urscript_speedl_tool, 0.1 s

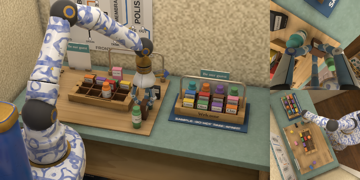R 6 1003 1315, 0 100 0, -27 0 -96, 22, tips 0 -18 145, 17 8 146, -17 9 146. Base. Camera 1091, -2 58 81, 100 3 0

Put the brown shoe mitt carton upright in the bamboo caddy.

speedl(in_tool([0.000, 0.000, 0.000, 0.00, 0.00, 0.00]), a=5)
rq_move(243)
set_thumb([0.000, 0.000, 0.000])
set_index([0.000, 0.000, 0.000])
set_middle([0.000, 0.000, 0.000])
set_base([0.000, 0.000, 0.00])
